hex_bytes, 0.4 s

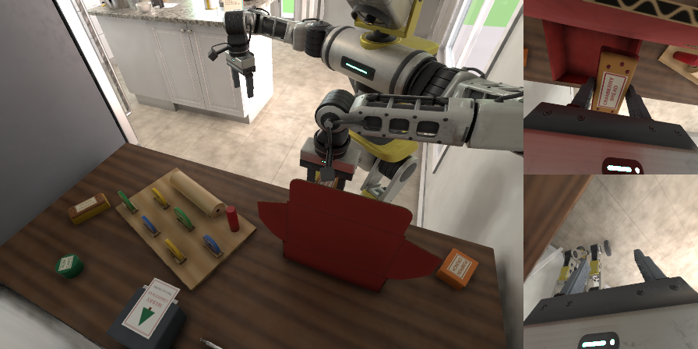R -91 465 880, 0 100 0, -55 0 84, 80. L 116 486 424, 0 100 0, -89 0 46, 54. Base. Camera 1519, -4 71 70, 100 6 0

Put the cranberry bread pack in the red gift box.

80080080080080080045D828852BB480B81677E886800800800
